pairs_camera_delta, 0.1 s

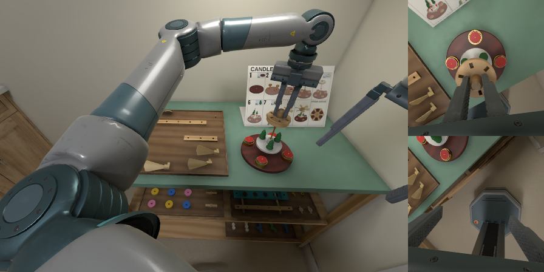R 291 55 315, -25 65 72, 60 69 -41, 128. L 276 -85 593, 0 73 69, 91 29 -31, 23. Base. Head 40 43. Camera 566, 0 -73 -68

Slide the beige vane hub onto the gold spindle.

R: position x=+0 y=+0 z=+0 | L: position x=+0 y=+8 z=+8 rotation rx=+0.0 ry=+0.3 rz=+0.3 grip=-23 | base forward=+0 left=+0 turn_left=+0.0
